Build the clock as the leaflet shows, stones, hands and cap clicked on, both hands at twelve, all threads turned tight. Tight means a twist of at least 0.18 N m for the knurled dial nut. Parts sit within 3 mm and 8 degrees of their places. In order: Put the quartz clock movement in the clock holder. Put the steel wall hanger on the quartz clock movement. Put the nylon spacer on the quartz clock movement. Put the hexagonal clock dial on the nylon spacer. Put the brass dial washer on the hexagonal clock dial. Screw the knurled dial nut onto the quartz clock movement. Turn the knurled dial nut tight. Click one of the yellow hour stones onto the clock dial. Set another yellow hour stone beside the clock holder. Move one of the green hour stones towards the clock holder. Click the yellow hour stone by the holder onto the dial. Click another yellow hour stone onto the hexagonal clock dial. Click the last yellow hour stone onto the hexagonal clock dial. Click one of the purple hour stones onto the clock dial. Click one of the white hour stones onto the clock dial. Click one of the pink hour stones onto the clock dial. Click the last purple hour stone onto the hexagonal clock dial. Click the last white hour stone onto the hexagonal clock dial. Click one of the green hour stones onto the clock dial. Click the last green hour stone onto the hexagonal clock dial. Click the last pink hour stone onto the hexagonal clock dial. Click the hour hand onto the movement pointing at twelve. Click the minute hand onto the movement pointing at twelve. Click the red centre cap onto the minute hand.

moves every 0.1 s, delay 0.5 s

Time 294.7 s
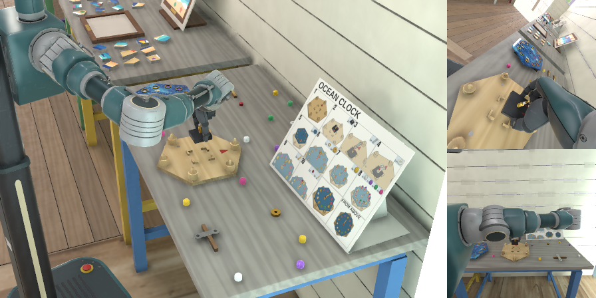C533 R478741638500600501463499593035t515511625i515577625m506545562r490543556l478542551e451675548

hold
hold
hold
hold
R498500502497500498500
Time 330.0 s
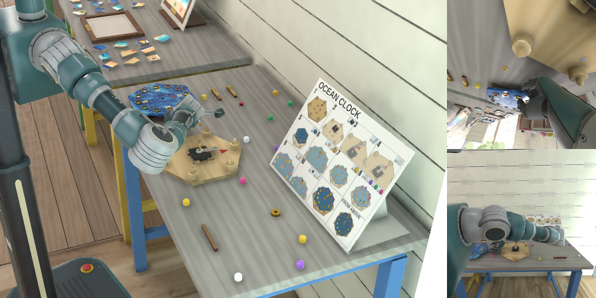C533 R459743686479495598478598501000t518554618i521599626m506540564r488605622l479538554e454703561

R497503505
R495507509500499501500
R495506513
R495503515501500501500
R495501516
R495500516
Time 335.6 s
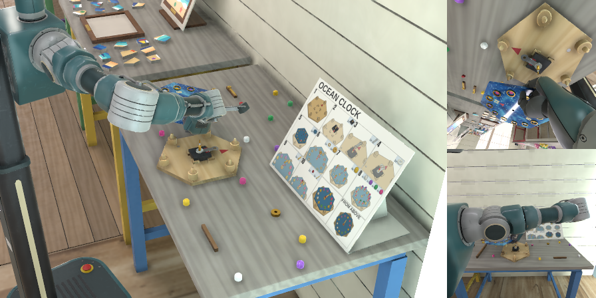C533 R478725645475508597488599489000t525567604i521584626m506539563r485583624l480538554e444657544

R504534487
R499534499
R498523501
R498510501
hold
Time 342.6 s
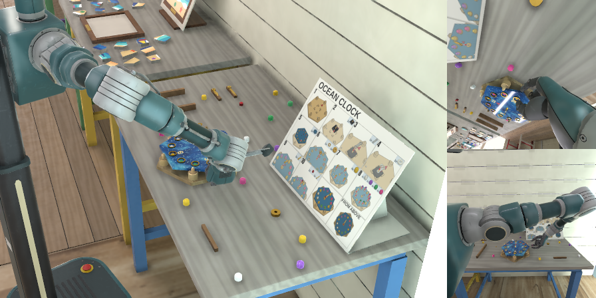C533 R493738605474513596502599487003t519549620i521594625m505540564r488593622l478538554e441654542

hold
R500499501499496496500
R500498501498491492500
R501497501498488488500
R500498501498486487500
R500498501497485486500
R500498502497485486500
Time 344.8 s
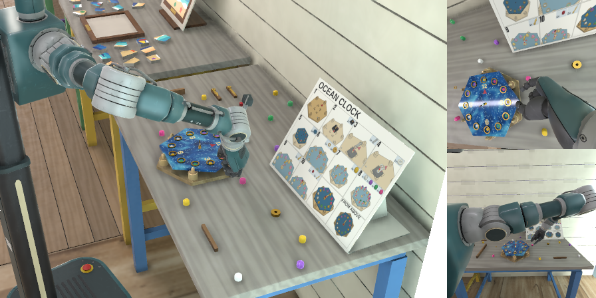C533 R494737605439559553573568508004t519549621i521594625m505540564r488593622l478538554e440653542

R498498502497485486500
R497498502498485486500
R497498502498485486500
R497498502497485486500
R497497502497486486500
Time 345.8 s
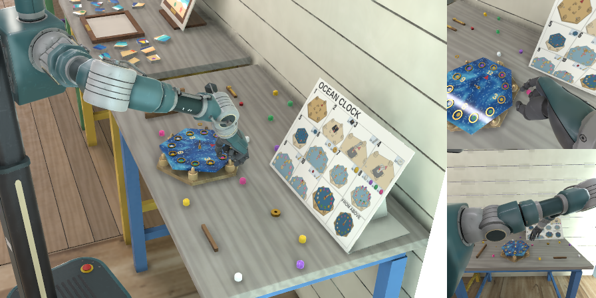C533 R493736605459589517582529549004t519549621i521594625m505540564r488593622l478538554e436648540

R496498502497485486500
R497499502498485486500
R497499502498485487500
R497499501498487488500
R497499501498490490500
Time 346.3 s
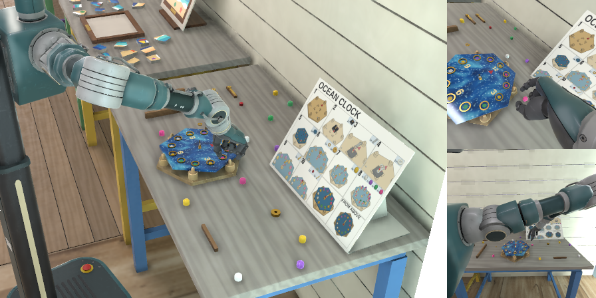C533 R493736605477597506573513567004t519549621i521594625m505540564r488593622l478538554e432646539

hold
R498500501500498498500
R499500501
hold
hold
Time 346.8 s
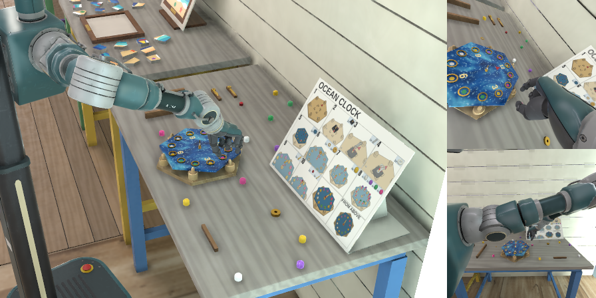C533 R493736605498600500557501582004t519549621i521594625m505540564r488593622l478538554e429645538

hold
hold
R499500502
hold
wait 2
R498499501 B500499499
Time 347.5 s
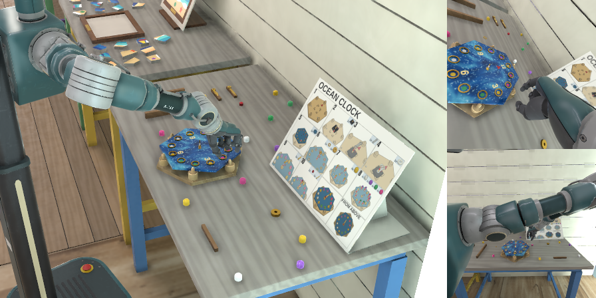C533 R493736605500600500556500583004t519549621i521594625m505540564r488593622l478538554e429645538

B502494491
B505484477
B509472460
B511463448
B512459442
B511460443
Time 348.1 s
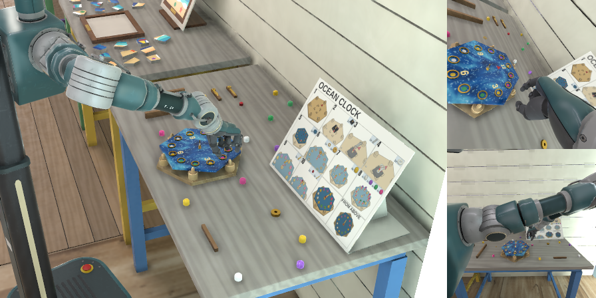C533 R493736605500600500556500583004t519549621i521594625m505540564r488593622l478538554e429645537

B510466450
B508475463
B504486479
hold
hold
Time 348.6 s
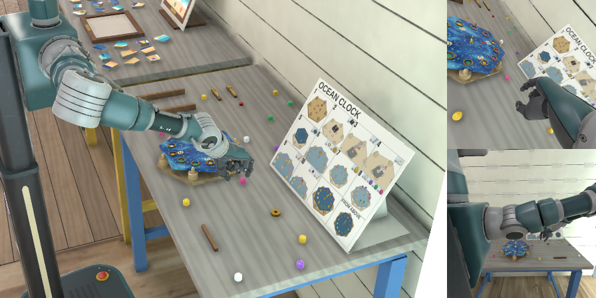C533 R501736570500600501570500572004t519549621i521594625m505540564r488593622l478538554e425645515

hold
hold
hold
hold
hold
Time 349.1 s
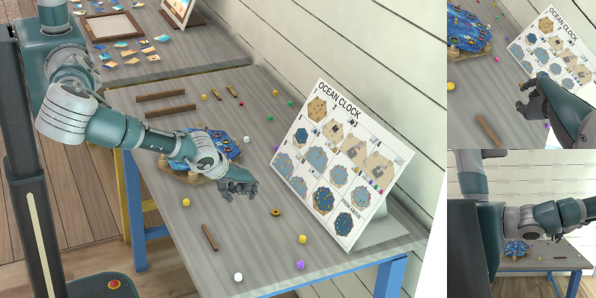C533 R500736556500600500574500567004t519549621i521594625m505540564r488593622l478538554e422645506

hold
R497493513t499481503i494495498m501503511r500472493l500501505
R496489526500501500500t498469499i494489489r502447461
R493492542500502500500t498471490i496485483r502455445
R491500553t498482484i500489485r502480455
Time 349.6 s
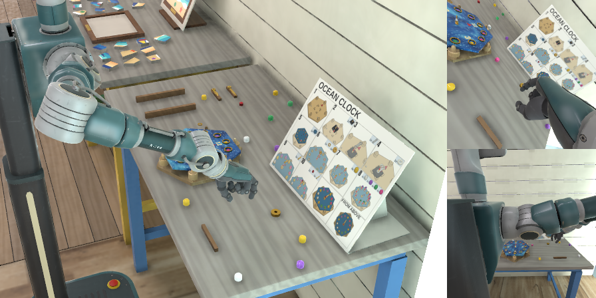C533 R501736556500600500574500567004t519549621i521594625m505540564r488593622l478538554e422645506

R490505561500502500500t499493487i501490493e525523499
R490506561501502500500t500502493i501490498
R491505560501503500500t501509498i501495500
R490505559500503500500t500506499i500496500
R490504561
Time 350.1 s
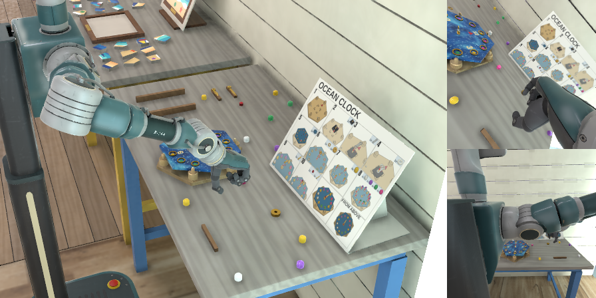C533 R498733570500600500576500566027t517519614i516578609m506543574r490540570l478539559e427642508

R489504561500502499500
R489505560500503500500
R489505559500503500500t500502500
R488505560500502500500e537562551
R488505560500502500500t500498500i500499500
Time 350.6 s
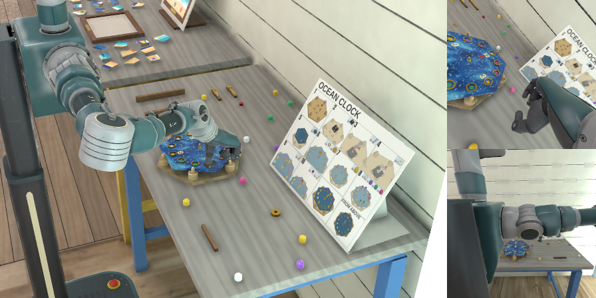C533 R493736599500600500578500562017t517524606i517569608m506543574r490540566l478539559e443670509

R488505559499502500500t501502499i501495498m500500498r500500499l501500499
R488505559499502500500t501501500i500500499m500501500r501500500l501500500
R488504559i500501500m500500501r500500501
R489504559500502500500m500500501r500500501l500500501
R489505558500502499500e513517563
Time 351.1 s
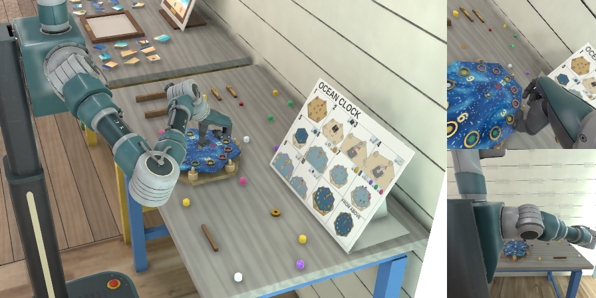C533 R489738629500600501581500559016t517525606i517568608m506543574r490540566l478539559e462704532

R489505558500502499500
R489505558500502499500
R489505558500502500500
R489508554500502500500
R490512548500502500500
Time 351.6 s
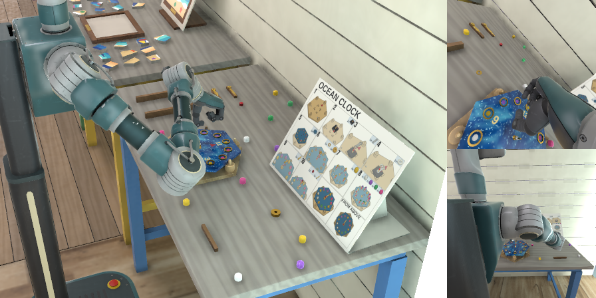C533 R483740658500600500583500556015t517526606i517568607m506544574r490540567l479539560e472720566

R493519532e494504526
R496522516501501499500
R499516504
R499507501
R499501500
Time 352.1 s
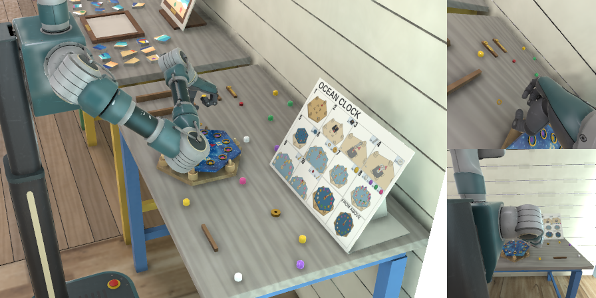C533 R478745687499600499585501553015t517526606i517568607m506543574r490540567l479539560e471724595

hold
hold
hold
hold
hold
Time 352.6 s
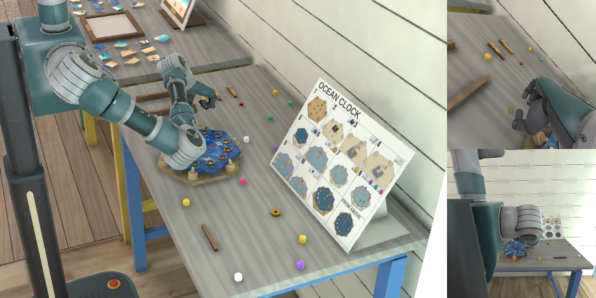C533 R478750689500600500585500552015t517526606i517568607m506543574r490540567l479539560e469725597

R498512498
R497523496
R496527496
R497521497
R498516499
R499513500
R499507500
hold
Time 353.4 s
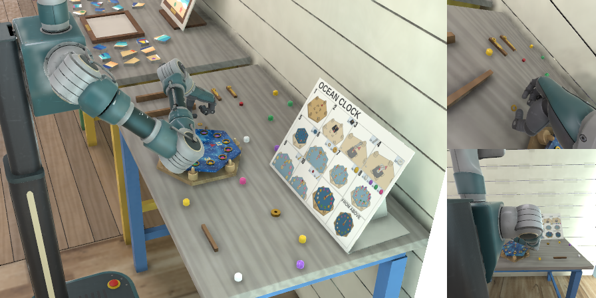C533 R477758688500600500585500552015t517526606i517568607m506543574r490540567l479539560e467728594

hold
hold
Rt499500500
Ri499501501
hold
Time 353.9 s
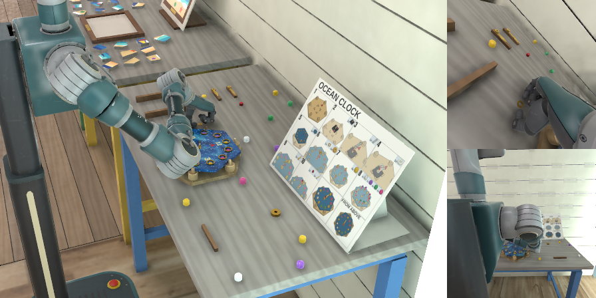C533 R477762688500600500585500552014t517526606i517567607m506543574r490540567l479539560e466730593

hold
R498502501t501505500i501496501
hold
R498503501i501496501
Ri500496500
Rt500501500i500496500
Rt500502500i500496501
Rt500503500i500496501
Rt500503500i500496501
Rt500503500i500496500
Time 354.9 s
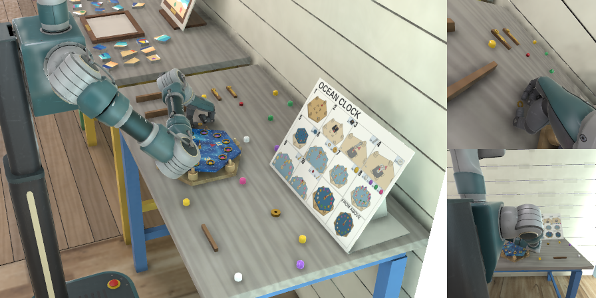C533 R477763688500600501586499552007t518531606i518563607m506543574r490540567l479539560e466730593

Rt500503500i500496500
Rt500500499i500499499r500500499
Rt501502498i501497498m500500497r500500497l500500498
Rl501500497
R497501500m500500497r500500497
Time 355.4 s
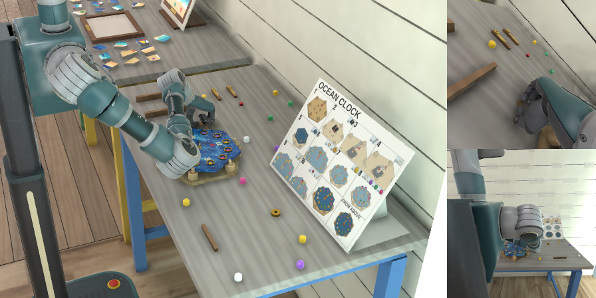C533 R478762688500600501586499552002t517534606i518559607m506543574r490540567l479539560e466730593

R497496500t500503499i500496500m500500497r500500497l501501497
R498488500m500500497r500500497
R499476500m500500497r500500497l500500498e509490503
R499467496t500504498i501496498m500500497r500500497l500500498
R500468481t500503499i501497498m500500497r500501498l500501498
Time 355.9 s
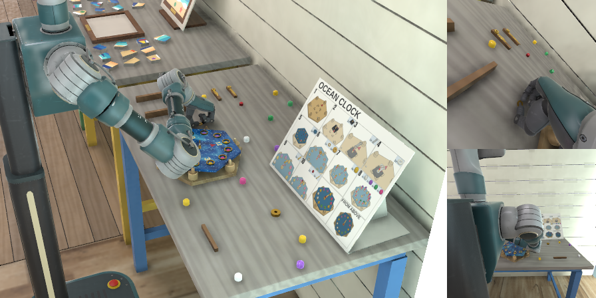C533 R477763688500600501586499552003t518534606i519559607m506543571r490540564l479539557e466730593

R500474465t500502499m500501499l500501499
R500482453i500497499r499501500l500500501
R500486449m500500502r499501501
R500489448t500503499m500500501e501490449
R500489448i501496498
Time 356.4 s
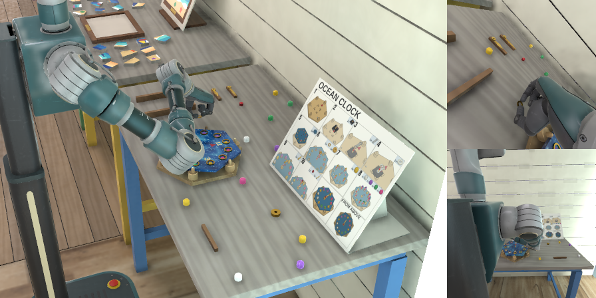C533 R477751685500600500585500552002t518534606i518559608m506544566r490540559l479540553e469726592

R500489448t500504499m500500499r500500499l500501499
R500490448t500505498r500501498
R500491452m500500498
R500493457l501500499
R500501471t500503498
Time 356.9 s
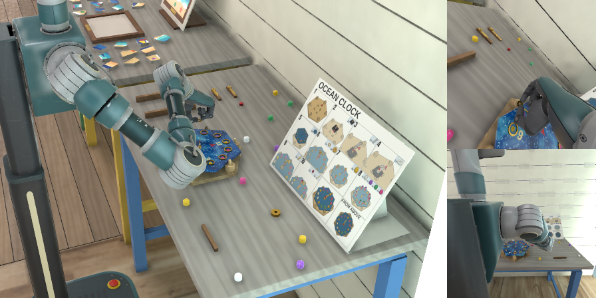C533 R478744660501600501585499552003t518534606i518558608m506544567r490541560l478540554e470722568

R500508485i500497499m500500501r500500501l501500500
R499508496m500500502r500499501l500499501
Rt500503499r500499502l500499502
Ri501497498m500500502
hold
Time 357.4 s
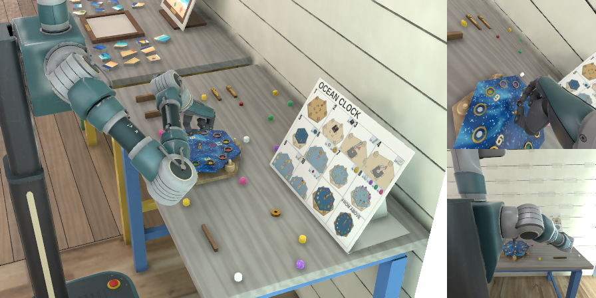C533 R479741637501600500585499552003t518534607i519558608m506544565r490542558l479541553e464714544

hold
R499500501
hold
hold
hold
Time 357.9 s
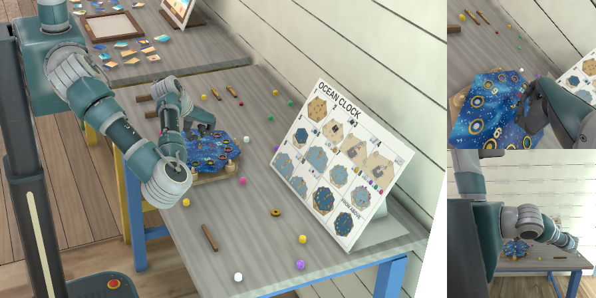C533 R479743636500600500585500552003t517533607i519558608m506544568r490541560l478540555e463714542

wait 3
R498500500
hold
hold
R499499501
hold
R499500501500500501500
R499500501501500501500
R499501501501500501500
R499502501501500501500
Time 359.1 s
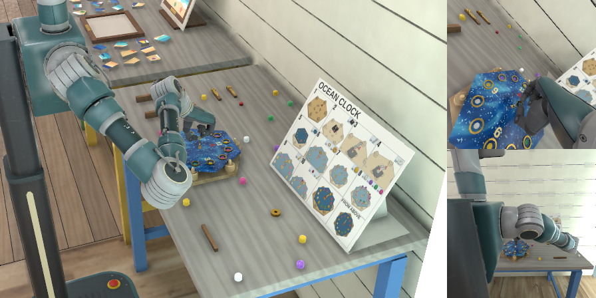C533 R479743636500600500585500552003t517533607i519558608m506544568r490541560l478540555e463714542

R499505500
R499507500
R498509500
R498510501
R499508501
hold
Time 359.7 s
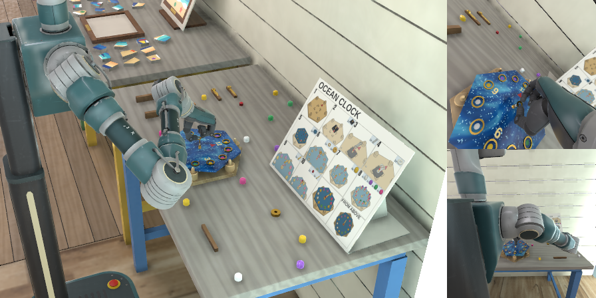C533 R479744636498600501585501552003t517533607i519558608m506544568r490541560l478540555e463714541

hold
hold
hold
hold
hold
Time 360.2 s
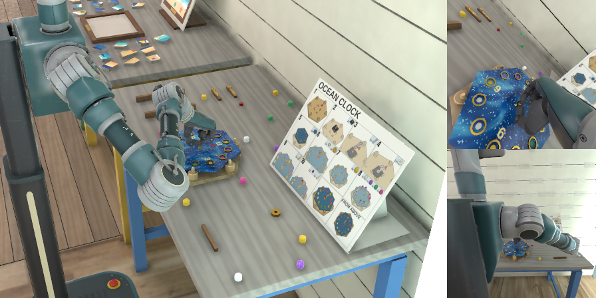C533 R479748636498600501585501552003t517533607i519558608m506544568r490541560l478540555e461715541

hold
R499500500502500501500
R500500500504500502500
R501501499505500503500
R502501500505500503500
R501502500504500502500
R499504501
R498509501
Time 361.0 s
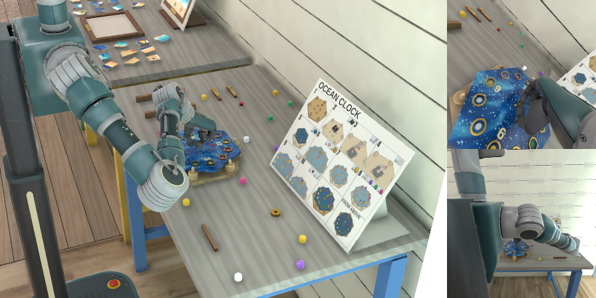C533 R479748636497600503585501552003t517533607i519558608m506544568r490541560l478540555e460715539

R499512501e498500498
R499510500
R499503500500500500500
hold
hold
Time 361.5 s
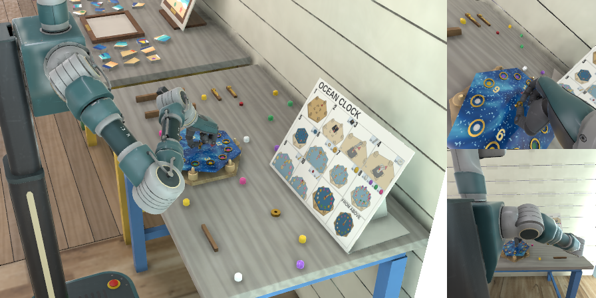C533 R479749636494599509585501552003t517533607i519558608m506544568r490541560l478540555e459714536

Rt501503499i500497499
Rt501504499m500500499
Rt501504498i500496498r500501499l501501499
Rt501505498m500500498r500501498
Rl500501498
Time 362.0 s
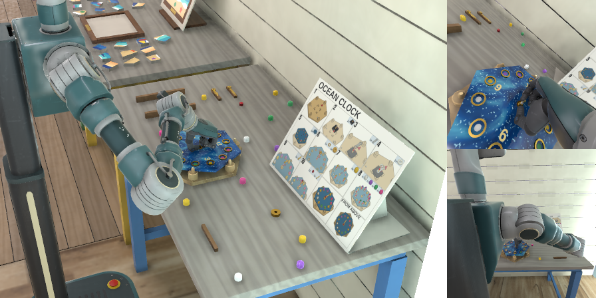C533 R479752636493599509585501552003t517533606i519558608m506544568r490541560l478540555e458714536

Rt500502499i500498499l500500499
R499501500499501500500t500500501i500500501m500500501r500499501l500499501
Rt500499500i500501500
R499501501500500500500t500498500i500502500
R499495500500499500500t500497501i500503500
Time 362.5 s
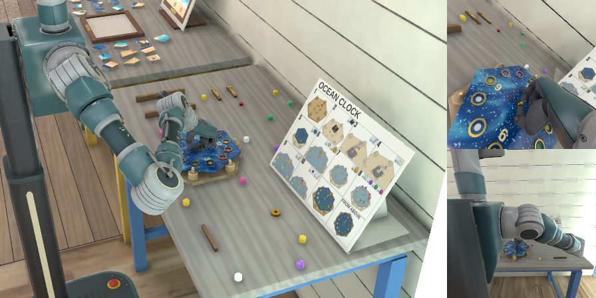C533 R479752636493599509585501552003t517533606i518558608m506544566r490542559l478541553e458714536

R500484498500498500500t500496501i499504500
R508480489499495499500t499492500i498510500m500500503r500500502l500500502
R521488474499490499500t499489500i498512500m500500505l500499504
R531496461499485498500t499492500m500500505
R534499455499483498500t500496500m500500504r500500502l501499502
R534498455499483498500r500500502l501500502
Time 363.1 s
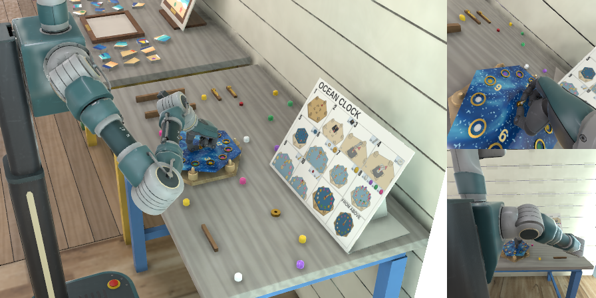C533 R480751636493599509585501552006t517531607i518560607m506544567r490541560l478540554e459713536

R534498457500484498500r500500502
R534499457500484498500m500500501r500500502
R534499456499484498500
R533499456499483498500
R533499457499483498500r500499501
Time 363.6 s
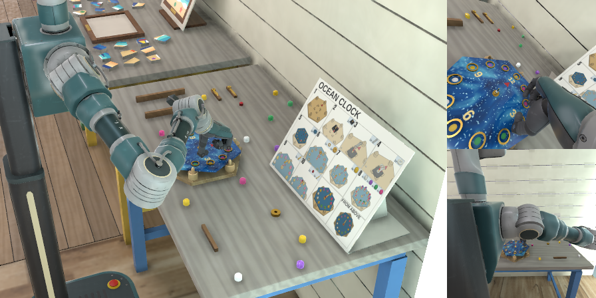C533 R492747620494600505572501569023t517521607i517573608m506544573r490541563l478539558e454692520

R532500457499483498500
R532499457499483498500
R532500457499483498500
R532499457498483498500
R527504464498485498500
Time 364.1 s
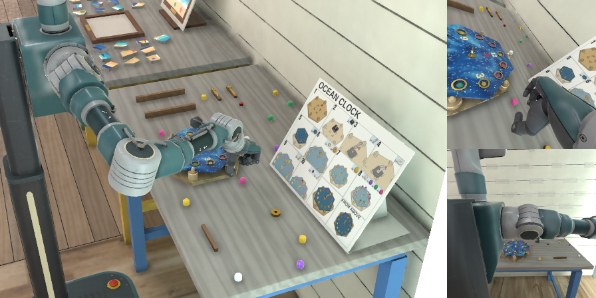C533 R510747599496600503550500587023t517521607i516573608m506544574r490541565l479539560e450682514

R519509474499489498500
R509512486499493499500
R503506494
hold
hold
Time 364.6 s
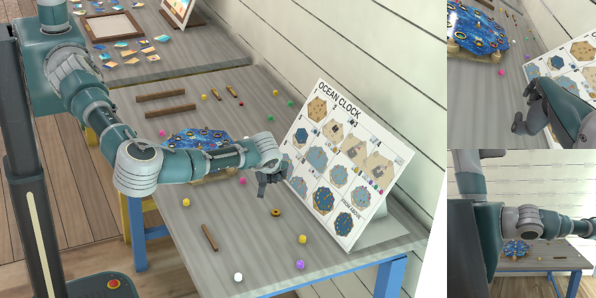C533 R527747577499600501523500597023t517520607i516573608m506544574r490540566l479539560e454687518

hold
hold
hold
hold
R499499501e502494500
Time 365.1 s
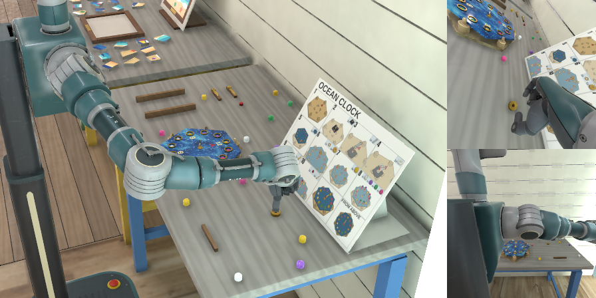C533 R532751571500600500515500599023t517520607i516573608m506544574r490540566l479539560e456689520

Re504491500
Re504489500
Re503490500
Re503489500
R499499500e502490500
Re504491501
Re503491501
hold
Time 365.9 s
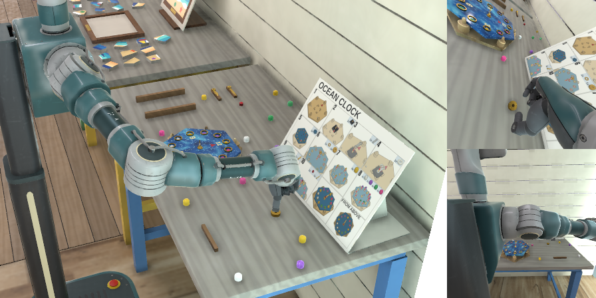C533 R532751571500600500515500599023t517520607i516573608m506544574r490540566l479539560e457685520

hold
hold
R499511503
R500522505
R500527505e508508508
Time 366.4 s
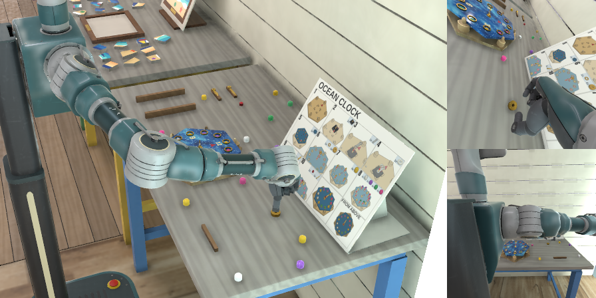C533 R532751571500600500515500599023t517520607i516573608m506544574r490540566l479539560e458680520

R500521504
R499515502
R498512501
R499507500
hold
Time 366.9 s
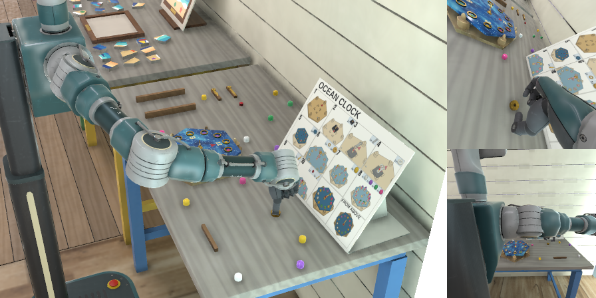C533 R532756572500600500515500599023t517520607i516573608m506544574r490540566l479539560e460683522

hold
hold
hold
hold
Ri500501501
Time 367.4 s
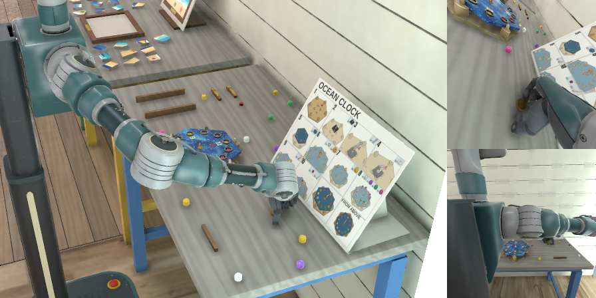C533 R532763573500600500515500599023t517520607i517573607m506544574r490540566l479539560e461684523

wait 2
Rt500505500i500496501
R498501501
Rt500505500i500495501
R498501500i500495500
Ri500495500
Rt500501499i500495500
Rt501502500i501496501
Rt501503500i501496501
Rt500501500i500499500
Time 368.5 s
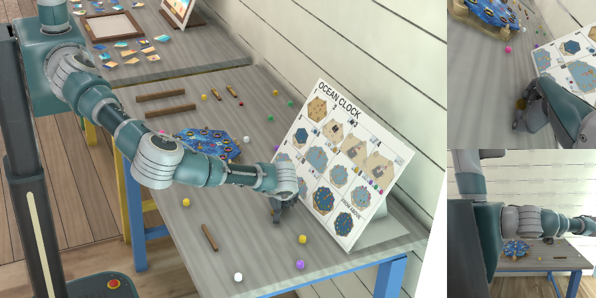C533 R532763573500600500515500599015t517526607i517568607m506544574r490540566l479539560e461684523

Rt500504498i500496498m500500497r500500498l500500498
Rt500508496i501493496r500500497
Ri501492496m500500497r500500497l501500497
Rt501509497i502490496m500500497r500500497
R499500500m500500497r500500497l501501497
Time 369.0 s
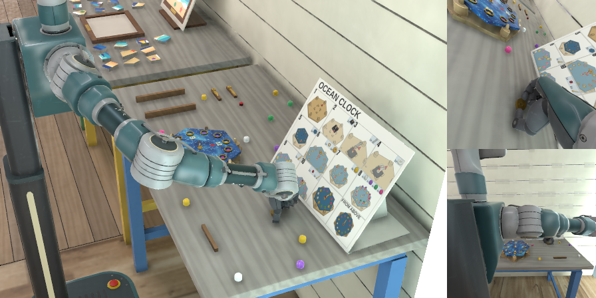C533 R532763573500600500515500599011t517527607i518563608m506544574r490540566l479539560e461684523

R499495500m500500497r500500497
R498487500t500508496m500500497r500500497l500500498
R497473502m500500497r500501497l500500498
R495464505500498499500
R487467517500492500500m500500497l500501498
